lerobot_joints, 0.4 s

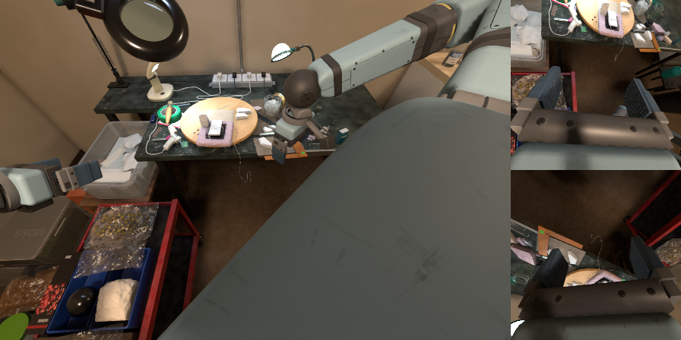R joints -4 101 -16 144 80 -69 54, 308 -408 1013, 0 0 -100, 0 100 0, 94. L joints 45 27 -49 115 -125 60 12, 567 15 1087, 40 -75 -53, -83 -54 14, 94. Torso joints 343. Camera 118 -55 1406, 42 -45 -79, -74 -68 0
{"right_j1.pos": -4.0, "right_j2.pos": 101.0, "right_j3.pos": -16.4, "right_j4.pos": 143.6, "right_j5.pos": 79.9, "right_j6.pos": -69.2, "right_j7.pos": 54.2, "right_grip.pos": 100, "left_j1.pos": 45.2, "left_j2.pos": 26.8, "left_j3.pos": -48.6, "left_j4.pos": 114.8, "left_j5.pos": -125.3, "left_j6.pos": 60.4, "left_j7.pos": 12.0, "left_grip.pos": 100, "t1.pos": 343.2}

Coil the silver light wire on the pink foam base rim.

{"right_j1.pos": -5.2, "right_j2.pos": 99.2, "right_j3.pos": -17.6, "right_j4.pos": 142.1, "right_j5.pos": 77.0, "right_j6.pos": -66.9, "right_j7.pos": 50.1, "right_grip.pos": 100, "left_j1.pos": 45.3, "left_j2.pos": 26.7, "left_j3.pos": -48.7, "left_j4.pos": 114.7, "left_j5.pos": -125.3, "left_j6.pos": 60.5, "left_j7.pos": 12.0, "left_grip.pos": 100, "t1.pos": 343.1}
